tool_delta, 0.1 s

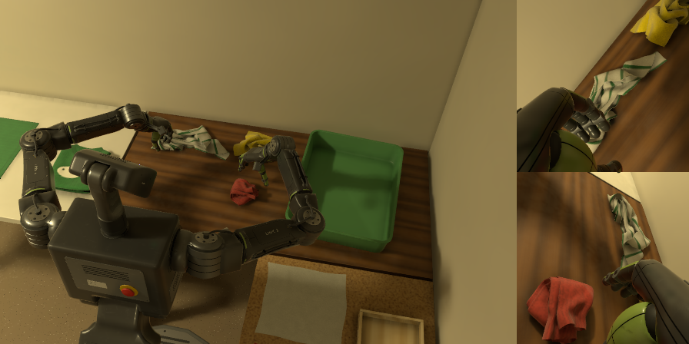R 13 1369 1286, 1 100 1, -77 0 64, 96, tips 15 -9 124, 21 103 125, 4 104 126, -13 101 123, -28 100 104. L -310 1328 1394, 0 100 0, -51 0 -86, 36, tips 15 -22 124, 21 -72 125, 4 -72 125, -12 -73 121, -27 -74 109. Base. Camera 2248, 2 72 69, 100 -2 0

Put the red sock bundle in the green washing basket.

R502507497499501525500t500497499i500503499m500502500r500505499l500504498 L500500500500500500499t500500500i500500500m500500500r500500500l500500500 B500500500
